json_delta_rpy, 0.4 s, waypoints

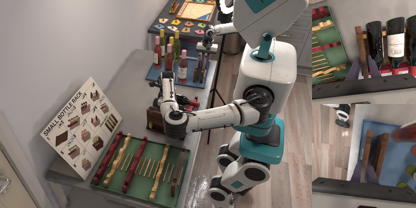R 378 -451 66, 0 0 -100, 99 11 0, 16. L 437 139 102, 0 0 -100, -3 -100 0, 28. Base. Camera 132 1050 1060, 28 -69 -67, -93 -36 -1

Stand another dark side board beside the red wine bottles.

{"right": {"position": {"x": -0.1, "y": 0.1, "z": 20.3}, "grip": 0.00}, "left": {"position": {"x": -0.1, "y": 0.1, "z": 0.1}}}
